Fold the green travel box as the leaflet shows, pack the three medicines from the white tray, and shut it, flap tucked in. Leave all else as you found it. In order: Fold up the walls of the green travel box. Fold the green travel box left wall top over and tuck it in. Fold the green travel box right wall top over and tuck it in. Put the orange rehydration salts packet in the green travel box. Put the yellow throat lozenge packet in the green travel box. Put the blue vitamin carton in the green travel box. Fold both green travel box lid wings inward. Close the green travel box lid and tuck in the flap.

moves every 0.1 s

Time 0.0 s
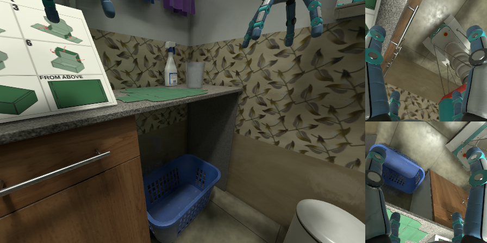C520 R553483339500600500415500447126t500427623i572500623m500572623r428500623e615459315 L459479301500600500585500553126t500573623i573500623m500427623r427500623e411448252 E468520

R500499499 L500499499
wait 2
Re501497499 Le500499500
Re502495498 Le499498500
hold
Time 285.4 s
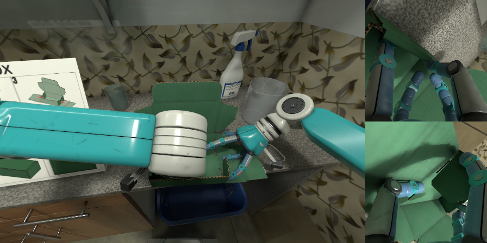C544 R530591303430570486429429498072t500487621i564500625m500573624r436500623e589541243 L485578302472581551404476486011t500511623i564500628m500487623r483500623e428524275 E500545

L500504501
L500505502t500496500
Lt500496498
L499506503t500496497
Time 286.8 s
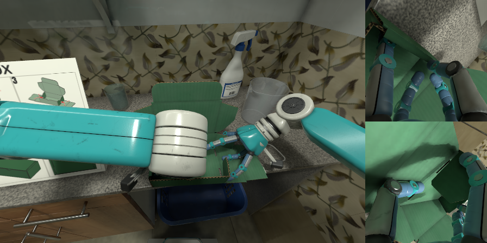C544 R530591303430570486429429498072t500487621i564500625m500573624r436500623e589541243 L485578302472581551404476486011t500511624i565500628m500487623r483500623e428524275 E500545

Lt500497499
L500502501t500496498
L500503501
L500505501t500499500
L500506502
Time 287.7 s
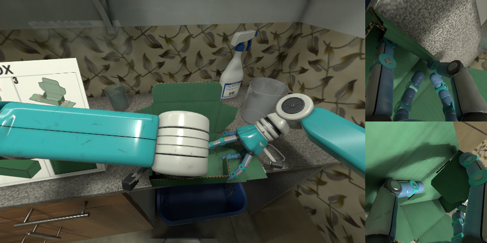C544 R530591304430570486429429498073t500487621i564500625m500573624r436500623e589541243 L486578302471581552404475486011t500512623i565500628m500487623r483500623e429524275 E500545

L499512503
hold
hold
Rt500496502i505500498m500500499r496500499
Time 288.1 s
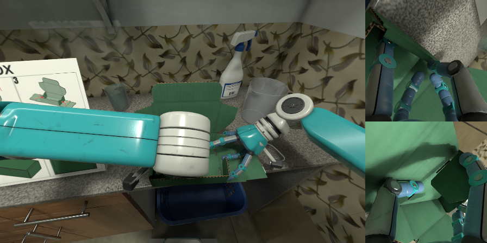C544 R530591304430570486429429498073t500487621i564500625m500573624r436500623e589541243 L486578302471581552404474486011t500511623i565500628m500487623r483500623e429524275 E500545

Rt500498503i515500494m500501498r496500500
Rt500498504i517500494m500500499
Rt500496505m500498499r497500500
Rt500493506i509500496m500495501r496500500
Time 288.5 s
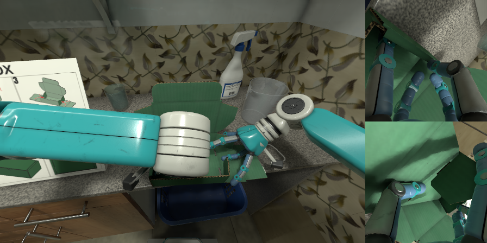C544 R531591304430570486429429498068t500490622i580500619m500571623r432500623e589541243 L486578302471580552404474486011t500511623i565500628m500487623r483500623e429524276 E500545

Rt500489505i507500497m500495501r496500500
Rt500485504i505500497m500494501r496500500
Rt500482502m500494500r496500499
Rt500485500m500495500
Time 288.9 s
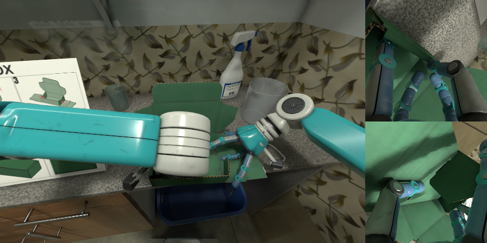C544 R530591304430570486430429498064t500487622i585500616m500564623r426500623e589541243 L486578302471580552404474486011t500511623i565500628m500487623r483500623e429524276 E500545

Rt500485500m500495500
Rt500485502m500496500
Rt500486505
R503503501t500490508
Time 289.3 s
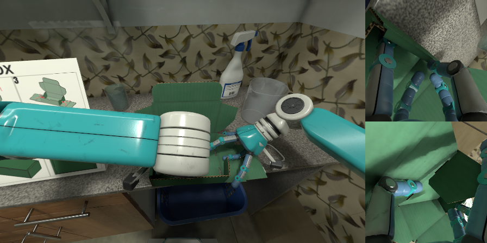C544 R530591304430570486430429498063t500484619i586500616m500560623r425500622e588541243 L486578302471580552404475486011t500511623i565500628m500487623r483500623e429524276 E500545

R502499500501502502500t500500506
R500494499502504506500t500506504
R497492499502504508500t500507503
R495490500503504508500t500504501
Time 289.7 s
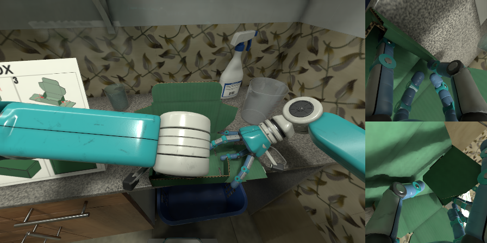C544 R529588303424564492436423499057t500489625i586500616m500560623r425500622e589542239 L486578302471580552404474486011t500511623i565500628m500487623r483500623e429524275 E500545

R493490500503504508500t500498500
R493492500503504508500t500496499
R495495500502503505500t500496498
R498498501
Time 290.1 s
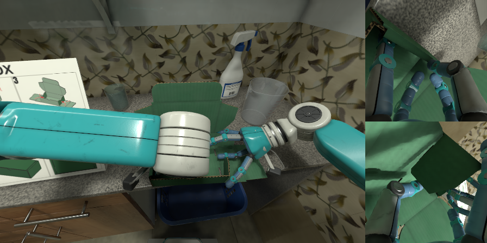C544 R527585302418557499443418499061t500486623i586500616m500560623r425500622e588544234 L486578302471580552404474486011t500511623i565500628m500487623r483500623e429524275 E500545

hold
Rr501500501
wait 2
R500500502r502500501
R500501503r503500501
Rr503500501
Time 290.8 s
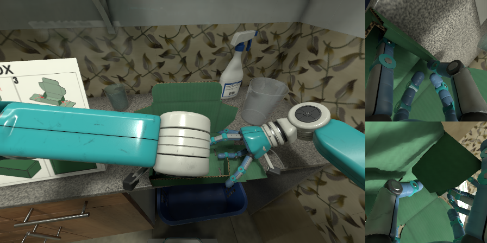C544 R527585303418557499443418499062t500485623i586500616m500560623r426500623e588544235 L486578302471580552404474486011t500511623i565500628m500487623r483500623e429524275 E500545

Rr503500500
hold
Rr499500499
Ri495500503r503500500
Rr505500500
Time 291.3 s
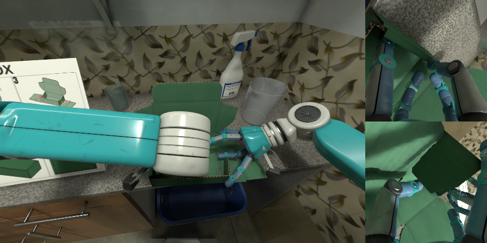C544 R527585303418557499443418499062t500485623i584500617m500560623r429500623e587544235 L486578302471580552404474486011t500511623i565500628m500487623r483500623e429524275 E500545

hold
Rr506500501
Rr508500501
Ri498500502r510500502
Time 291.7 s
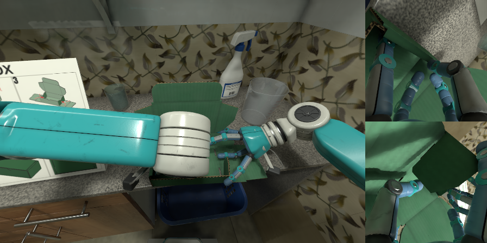C544 R527585303418557499443418499062t500485623i582500618m500560623r432500622e587544235 L486578302471580552404474486011t500511623i565500628m500487623r483500623e429524275 E500545

Ri497500502r512500502
Ri496500503r512500503
Ri493500504r512500504
Ri492500504
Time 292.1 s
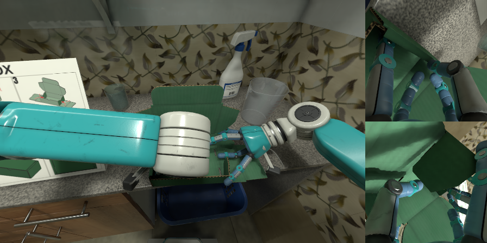C544 R527585303418557499443418499062t500485623i582500619m500560623r436500624e587544235 L486578302471580552404474486011t500511623i565500628m500487623r483500623e429524275 E500545

Ri493500503r508500503
hold
hold
Ri496500502r497500498
Ri494500503r495500497
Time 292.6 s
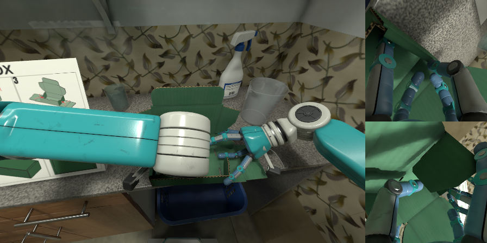C544 R527585303418557499443418498061t500485623i580500619m500560623r435500624e588544235 L486578302471580552404474486011t500511623i565500628m500487623r483500623e429524275 E500545

Ri492500504r494500495
Ri490500505
Ri489500505r499500498
Ri489500505r503500502
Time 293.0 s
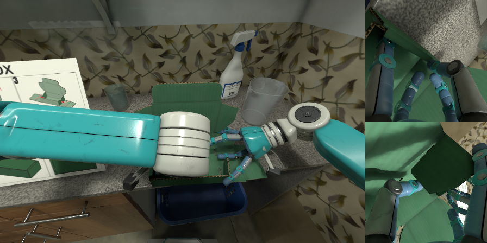C544 R527585302418557498443418499061t500485623i578500621m500560623r429500620e587544235 L486578302471580552404474486011t500511623i565500628m500487623r483500623e429524276 E500545

hold
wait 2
Ri499500500r508500503
Ri498500500r513500504
Ri497500501r516500504
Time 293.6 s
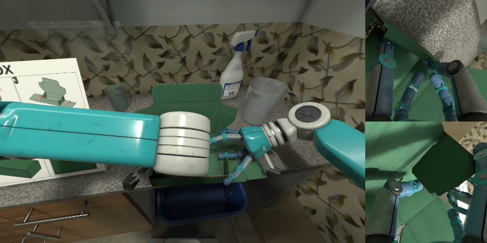C544 R527585303418557499443418499062t500485623i580500620m500560623r433500622e588544235 L486578302471580552404474486011t500511623i565500628m500487623r483500623e429524275 E500545

Ri494500503r517500504
Ri491500504r518500503
Ri488500506r516500502
hold
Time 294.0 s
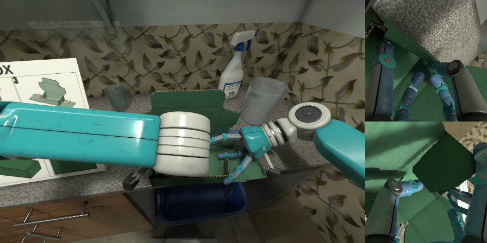C544 R527585303418557499443418498061t500485623i579500620m500560623r439500624e587544234 L486578302471580552404474486011t500511623i565500628m500487623r483500623e429524275 E500545

hold
hold
Ri495500502r495500498 L498509502
Ri494500502r492500498 L498507502t500498500
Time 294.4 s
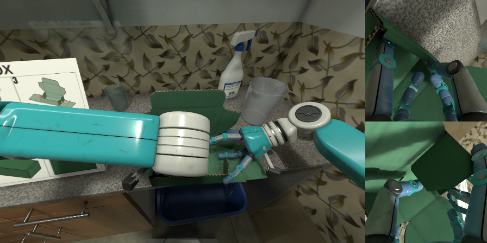C544 R527585303418557499443418499062t500485623i578500621m500560623r437500623e588544234 L486578302471581552404475486011t500511623i565500628m500487623r483500623e429524275 E500545

Ri494500502r489500497 L499506501t500498500
Ri493500502r494500498 L499504501t500497500
Ri494500502r501500500 L499502500t500496500
Ri495500502r505500501 L499501500
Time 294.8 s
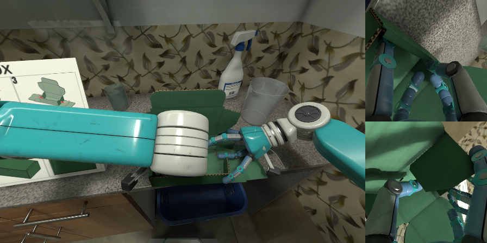C544 R527585302418557498443418499061t500485623i575500621m500560623r431500622e588544234 L486578302472581551404475486010t500510624i565500628m500487623r483500623e429524275 E500545

Ri497500503r505500502 L499501500500500499500
Ri495500503
Ri494500504
Ri496500503
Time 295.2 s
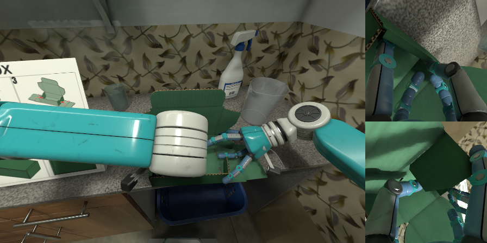C544 R527585303418557498443418499062t500485623i576500622m500560623r435500623e588544234 L485578302472581552404476486009t500510624i565500628m500487623r483500623e428524275 E500545

Ri497500502
Ri497500501 L500504501
Ri505500497 L500506501
Ri507500495 L500508502t500501499
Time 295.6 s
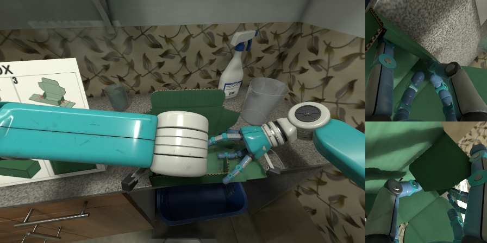C544 R527585303418557498443418499062t500485623i579500621m500560623r435500623e588544235 L486578302472581552404476486010t500510624i565500628m500487623r483500623e429524275 E500545

L500510502t500501498
R500500501i502500498 L499510502t500500497
Ri496500502
Ri494500503 Lt500497500
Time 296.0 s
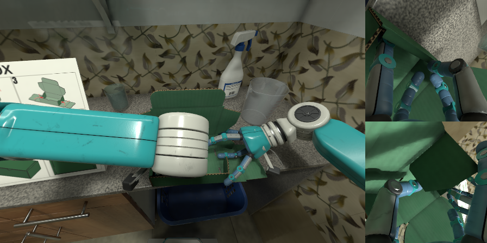C544 R527585303418557499443418499061t500485623i581500619m500560623r435500623e587544234 L486579302471581552404475486011t500512621i565500627m500487623r483500623e429524275 E500545

Lt500496502
Lt500490500
L499506501500499498500t500487498
L499504501500498497500t500487498
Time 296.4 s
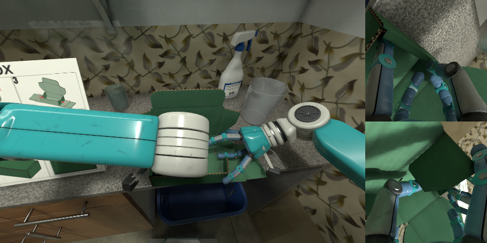C544 R527585303418557499443418499061t500485623i577500621m500560623r435500623e588544235 L485578302471580552404476484008t500509624i565500627m500487623r483500623e429524275 E500545

L500502501500497496500t500489497
L501500501500497496500
L502498501501497496500t500505498
L501494501501497497500
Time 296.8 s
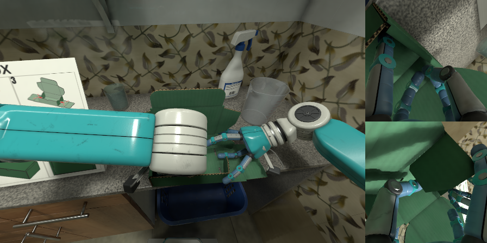C544 R527585303418557498443418499062t500485623i577500621m500560623r435500623e587544234 L485578302472581551404480480001t500501622i565500627m500487623r483500623e428525274 E500545

L500494499t500510501
Lt500503501
hold
hold
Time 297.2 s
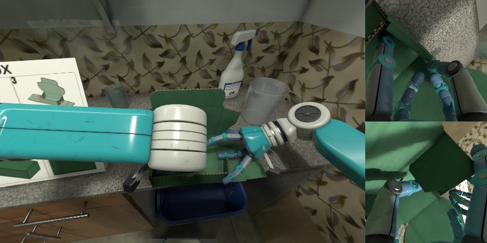C544 R527585303418557498443418499062t500485623i577500621m500560623r435500623e587544234 L485577302473582551404481479010t500510623i565500627m500487623r483500623e428525274 E500545

Lt500514499i507500497m500492499r490500500
Lt500513499i498500501
Lt500515500i496500501m500492500r490500500
Lt500509501m500489501r494500500
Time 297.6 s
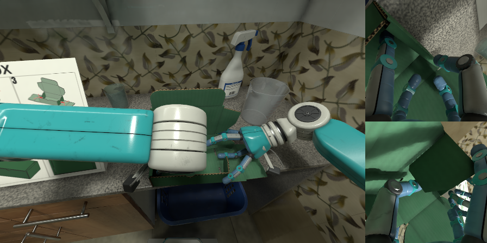C544 R527585303418557498443418499062t500485623i577500621m500560623r435500623e587544234 L485577302473582551404481479031t500524623i562500629m500480622r474500623e428525274 E500545

hold
Li502500499
Lt500501500i505500499
hold
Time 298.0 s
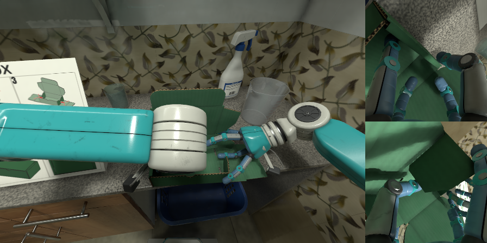C544 R527585303418557498443418499062t500485623i577500621m500560623r435500623e587544234 L486577302473582551404481479042t500528624i558500630m500472623r472500623e428525274 E500545

Li504500499
Li499500500
Li497500501
hold
L501498499500499499500i497500500
L505497498497496495500i499500500e500499501
